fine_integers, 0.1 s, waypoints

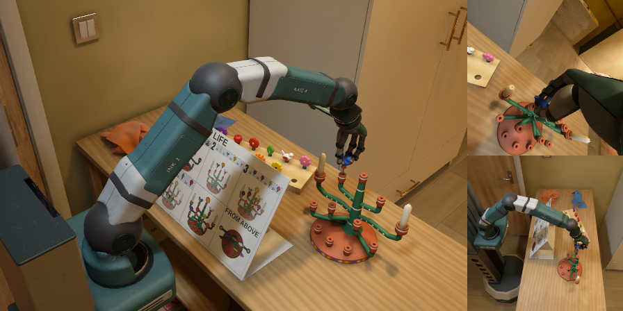R 701 -79 227, -21 -1 -98, 98 -8 -20, 16, tips 15 30 124, 21 60 125, 4 61 126. Base. Camera -211 -673 1015, 52 60 -60, 76 -65 1
70053,-7901,22703,-22087,-20324,2419,1574,1549,2971,12400,2118,6018,12545,442,6073,12569,0,0,0

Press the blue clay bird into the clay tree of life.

70024,-8053,21254,-22061,-21049,2383,120,1636,4272,12031,2071,5206,12288,462,5615,12403,86,0,3
